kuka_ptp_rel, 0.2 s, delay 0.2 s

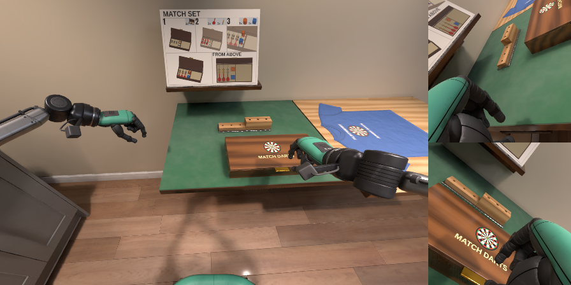R joints 58 91 -70 144 25 -53 74, 424 -245 142, 27 2 -96, 96 6 27, 13, tips 15 27 124, 15 67 125, 6 43 74, -10 40 66, -21 40 59. L joints 65 67 -63 87 120 -51 -56, 551 274 131, 13 -22 -97, -52 82 -26, 10, tips 15 -29 124, 15 -65 126, 7 -43 74, -10 -40 66, -21 -39 60. Torso joints 274. Base. Head 0 39. Camera 126 -1 512, 72 0 -69, -1 -100 0

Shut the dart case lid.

END
